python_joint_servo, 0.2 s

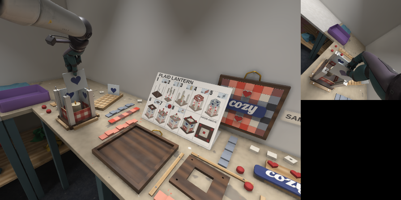R joints 60 67 87 103 -29 56 -71, 476 84 290, 8 13 -99, -8 99 12, 0, tips 15 39 124, 24 52 125, 7 53 124, -10 43 56, -22 42 51. Torso joints 777. Base. Camera 239 -646 466, 67 62 -41, 69 -72 4
arm.servo_j([1.055, 1.161, 1.518, 1.803, -0.503, 0.973, -1.231])
arm.gripper.move(0.000)
arm.move_thumb(0.015, 0.039, 0.124)
arm.move_index(0.024, 0.052, 0.125)
arm.move_middle(0.007, 0.053, 0.124)
arm.move_ring(-0.010, 0.043, 0.056)
arm.move_little(-0.022, 0.042, 0.051)
torso.move(0.777)
base.move(0.000, 0.000, 0.000)

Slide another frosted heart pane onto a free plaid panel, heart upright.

arm.servo_j([1.057, 1.164, 1.518, 1.804, -0.505, 0.977, -1.231])
arm.move_thumb(0.017, 0.058, 0.117)
arm.move_index(0.022, 0.044, 0.122)
arm.move_middle(0.006, 0.045, 0.120)
arm.move_ring(-0.011, 0.042, 0.057)
